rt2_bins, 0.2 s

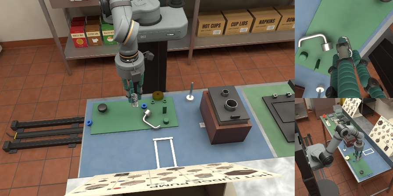R 471 -89 897, 1 0 -100, -24 -97 0, 29. Base. Camera 1081 -63 1571, -66 3 -75, 8 100 -3

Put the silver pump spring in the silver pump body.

0 138 159 144 128 129 123 216 128 128 128
